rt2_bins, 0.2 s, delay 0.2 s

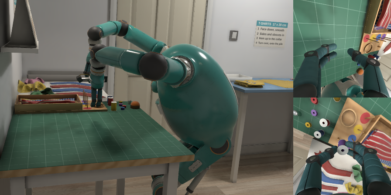R 477 -37 134, 0 0 -100, 64 76 0, 18, tips 0 -18 145, 12 16 147, -12 18 147. L 427 237 90, 14 -38 -92, 30 -86 40, 26, tips 0 22 145, 12 -21 146, -12 -21 146. Base. Camera 207 1540 412, 0 -98 -22, -100 -1 6

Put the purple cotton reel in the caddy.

0 141 124 126 128 128 128 248 128 128 128 128 128 128 128 128 128 128 128 128 128 128 128 201 128 128 128 128 128 128 128 128 128 128 128 128
